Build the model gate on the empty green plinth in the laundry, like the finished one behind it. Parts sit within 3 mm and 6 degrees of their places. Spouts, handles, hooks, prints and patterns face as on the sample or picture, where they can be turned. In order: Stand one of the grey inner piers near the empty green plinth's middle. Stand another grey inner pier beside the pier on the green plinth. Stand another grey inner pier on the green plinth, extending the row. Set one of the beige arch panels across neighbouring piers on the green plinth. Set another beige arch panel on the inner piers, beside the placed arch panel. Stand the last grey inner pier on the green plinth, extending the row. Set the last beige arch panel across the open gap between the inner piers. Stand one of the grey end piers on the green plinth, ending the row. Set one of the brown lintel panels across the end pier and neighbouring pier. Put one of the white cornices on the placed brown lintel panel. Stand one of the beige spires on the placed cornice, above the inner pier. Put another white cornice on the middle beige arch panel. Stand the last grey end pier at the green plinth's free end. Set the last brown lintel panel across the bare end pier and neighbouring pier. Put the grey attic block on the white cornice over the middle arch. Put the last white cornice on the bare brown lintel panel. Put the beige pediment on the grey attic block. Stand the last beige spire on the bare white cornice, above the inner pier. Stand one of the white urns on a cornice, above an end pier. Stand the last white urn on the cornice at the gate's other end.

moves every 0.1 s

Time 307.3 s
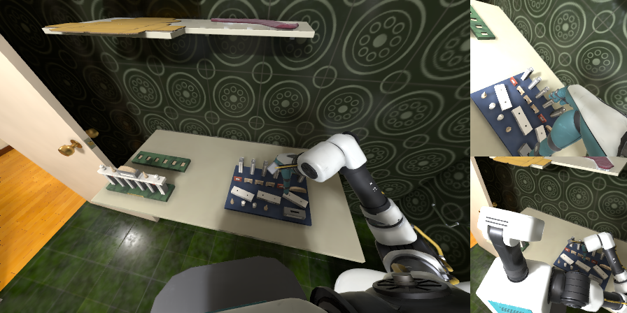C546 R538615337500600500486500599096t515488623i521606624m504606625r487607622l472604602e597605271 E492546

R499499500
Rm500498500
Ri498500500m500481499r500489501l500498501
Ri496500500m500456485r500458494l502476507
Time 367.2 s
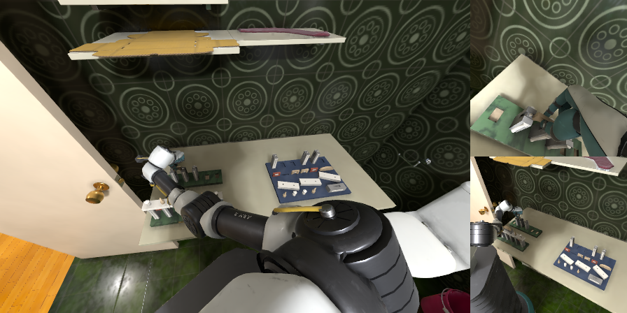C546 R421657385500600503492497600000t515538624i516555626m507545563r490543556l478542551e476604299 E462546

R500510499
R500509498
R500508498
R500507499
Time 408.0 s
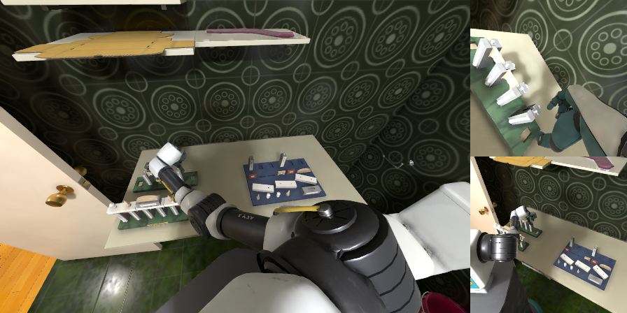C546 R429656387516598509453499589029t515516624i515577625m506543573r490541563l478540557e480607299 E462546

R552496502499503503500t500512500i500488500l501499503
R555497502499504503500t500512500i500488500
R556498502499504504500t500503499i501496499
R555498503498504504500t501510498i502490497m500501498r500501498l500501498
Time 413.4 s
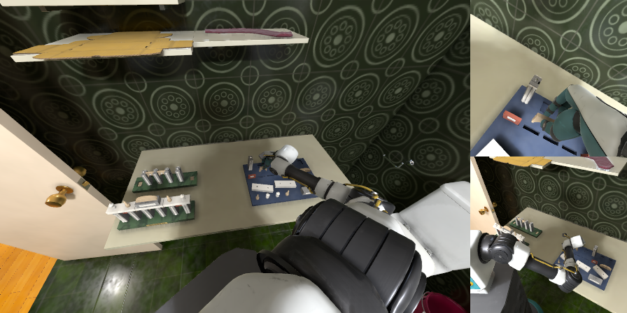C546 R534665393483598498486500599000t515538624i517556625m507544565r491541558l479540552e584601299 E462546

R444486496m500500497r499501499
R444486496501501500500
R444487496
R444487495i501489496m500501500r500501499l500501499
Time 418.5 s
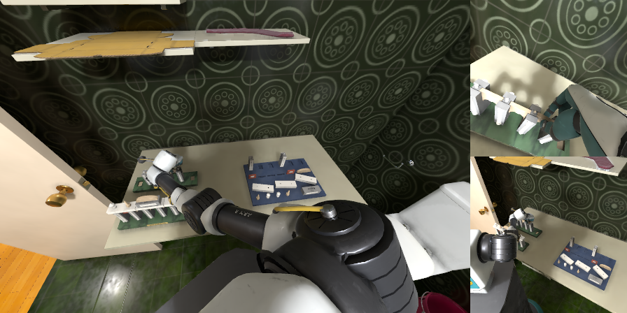C546 R414663386483598501493497600000t516538624i516555625m507545563r490543556l478542550e476603301 E462546

hold
hold
R501499499t501508497i501492497
Rt500503499i500497499
R501498498t500499500i500501500
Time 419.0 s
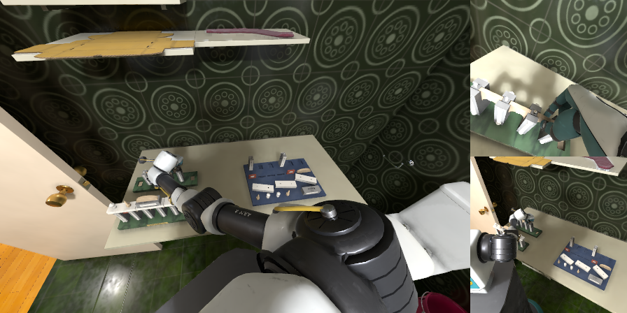C546 R414663386482598502493497600000t515537624i516556625m507545563r490543556l478542550e476602301 E462546

R501496498t500497500i500503500
R500489498t500495500i499505500
R501482499t500498500i500502500m500500502r500499502l500499501
R510479500t500492500i499509500m500498504r500498503l500498503
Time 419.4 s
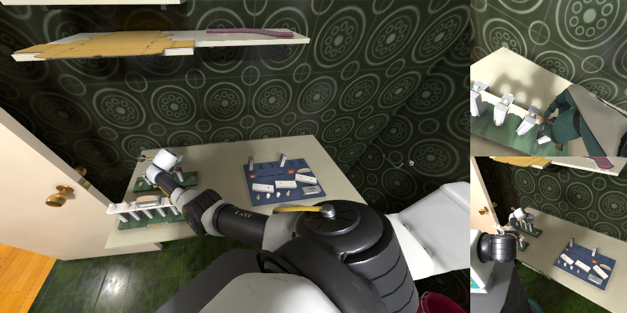C546 R414659386483598502493497600004t515533624i516560625m507545564r490543557l478542551e476604300 E462546

R523480503t500481500i499519500m500497505r500497504l501497504
R538483506500499499500i499518500m500499506r500499506l501499505
R549487508500499498500m500500505
R554491509500499498500m499501505r500500504l500499503
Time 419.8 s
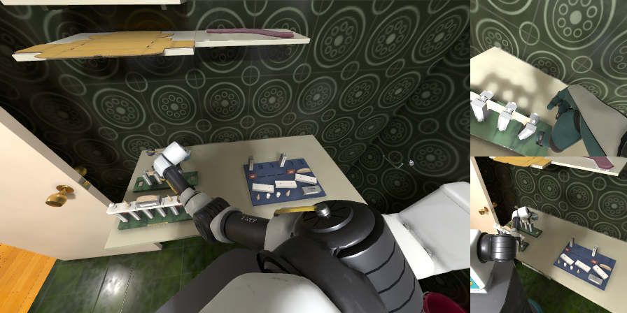C546 R428653389484599502493497600030t515516624i515578625m507543571r490541563l479539556e484612297 E462546

R555494510500499498500l500500502
R554496509500499498500r500500502l500500502
R554496509500500498500m500500501
R555497509500500498500
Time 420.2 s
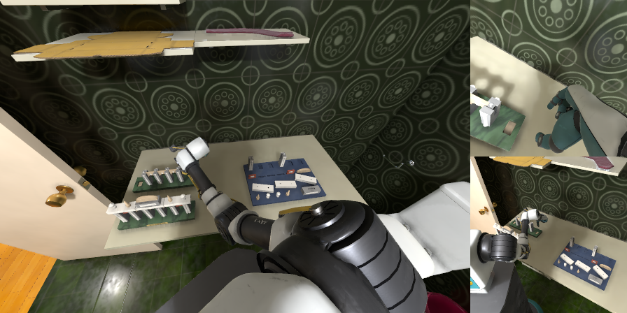C546 R451652393486599502492497600032t515514624i515579625m506543574r490540566l478539559e498620299 E462546

R554497509500499498500
R555498509500499497500
R554498510
R555500509499500498500
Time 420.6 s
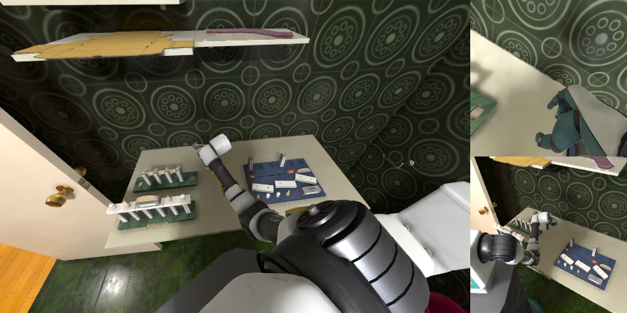C546 R474651397489599501490498600032t515514624i515579625m506543574r490541566l478539559e517624302 E462546

R555500509499499498500
R555499509500499498500
R554499509500499498500
R555499509500499498500
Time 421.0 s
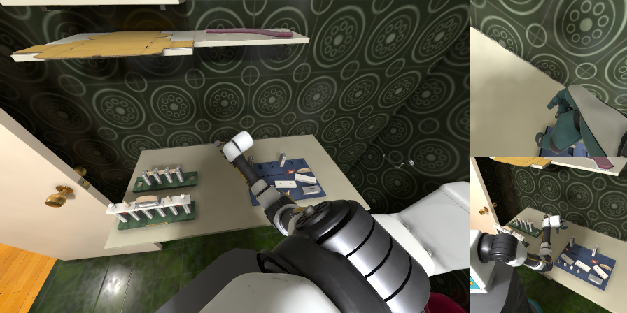C546 R497652401492600500489499599032t515514624i515579625m506543574r490541566l478539559e538622306 E462546

R555500510500500498500
R554500510500500498500
R554500509500499498500
R554501509500499498500
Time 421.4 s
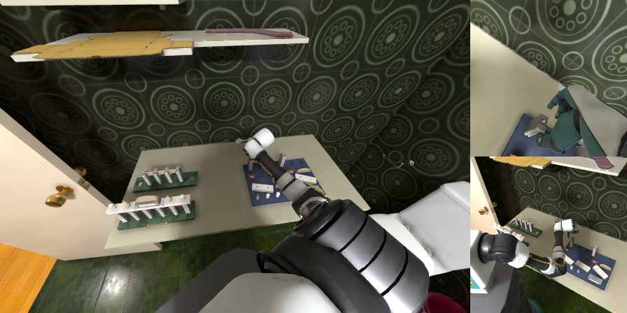C546 R520653406494600500488499599032t515514624i515579625m506543574r490541566l478539559e560614308 E462546

R554501509
R555502510500500498500
R555502510501499498500
R553503509501499498500
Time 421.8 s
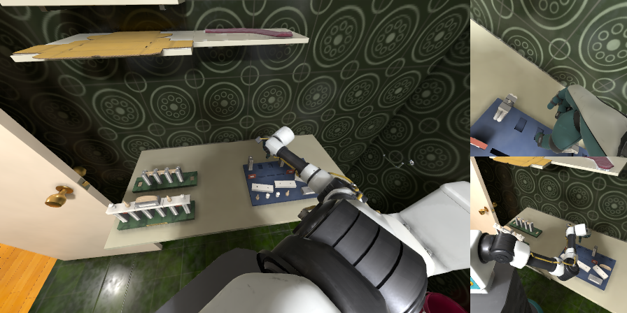C546 R543654410497600500487499599032t515514624i515579625m506543574r490541566l478539559e576602309 E462546

R553504509500499498500
R550505509500500498500
R545508508500500498500
R529512504
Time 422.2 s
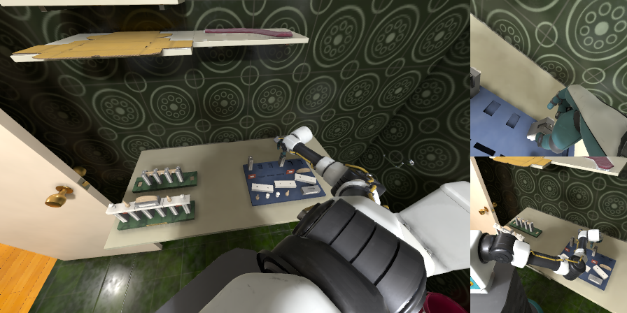C546 R563657414499600500486500599032t515514624i515579625m506543574r490541566l478539559e581594311 E462546

R513515501
R504516499500500499500
R500513499
R498508499
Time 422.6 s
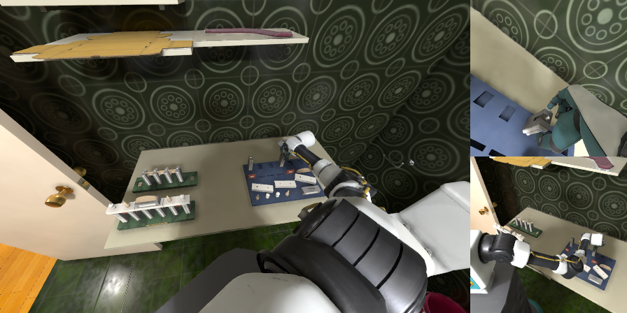C546 R569664415500600500486500599032t515514624i515579625m506543574r490541566l478539559e577598312 E462546

hold
hold
hold
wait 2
R499497498
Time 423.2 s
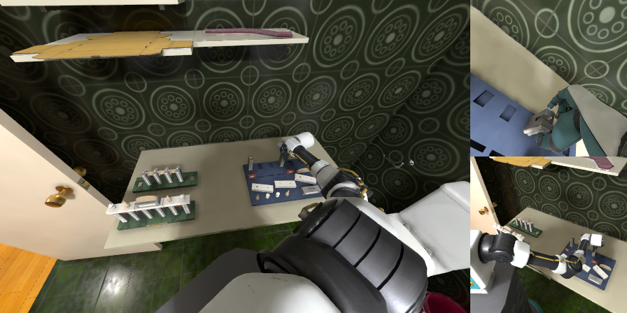C546 R569665415500600500486500599032t515514624i515579625m506543574r490541566l478539559e576599312 E462546

hold
hold
hold
R499500499t500505500i500495500
R499501499
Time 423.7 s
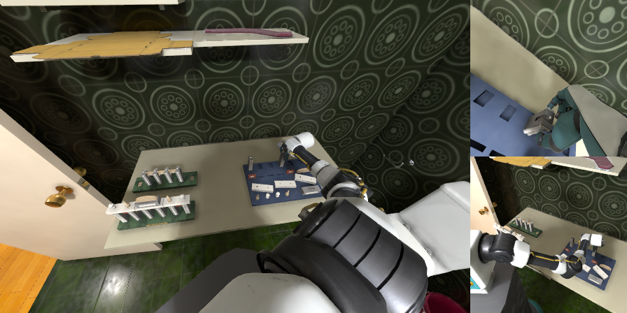C546 R569666415500600500486500599029t515516624i515577625m506543574r490541566l478539559e576599312 E462546

R499500498500501500500t500505500i500495500
Rt500504500i500495500
Rt500504500i500495500
Rt500504500i500495500
R499498499t500499500i500499500
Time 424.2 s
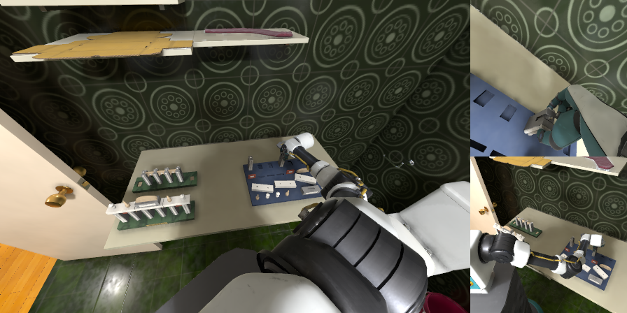C546 R569666415500600500487500599022t515521624i515572626m506543574r490541566l478539559e576599312 E462546

Rt500505499i501493499m500500499r500500499
Rt501510498i502489498m500500497r500500497l501500498
R499497499t501513497i502488497m500500497
R499493499t501514497i501487497m500500497r500500497l501501497
R499488499m500500497r500500497
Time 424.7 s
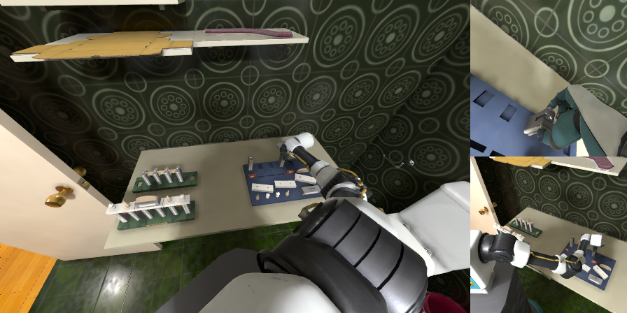C546 R568665415500600500487500599020t515522624i516570625m506543571r490541563l479539557e576599312 E462546

R497483499i501487497m500500497l500500498
R491480501t501509498i501490498m500500497r500500497l500500498
R477480509t501512498i501488498m500500497l500500498
R463484516t501514497i502486497m500500497r500501497l500501498
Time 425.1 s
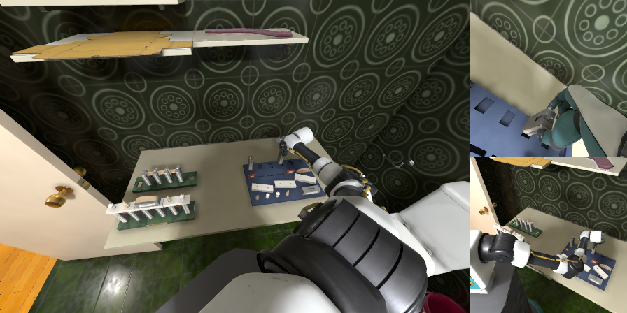C546 R564659417500600500487500599020t515522624i515570625m506543567r490540559l479540554e576597313 E462546

R452490519t501516497i502484496m500500497l500501498
R447494518t501518496i502482495m500501498r499501498l500501498
R445497511t502520495i503480494m500501498
R444497504t501521495i503479494m500501499r499501499l500501499
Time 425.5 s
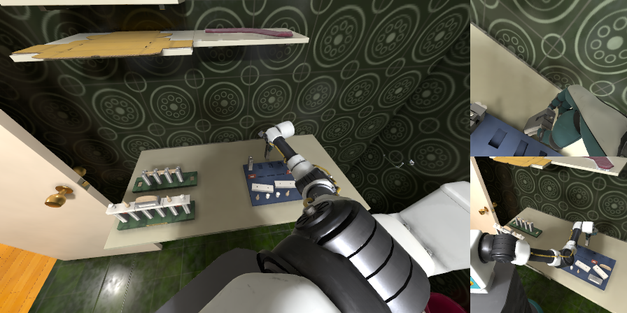C546 R544657424500600500487500599020t516522624i515570625m506544564r490542557l478541552e557605319 E462546

R445497497
R446496493r500501499
R446497489
R446496487
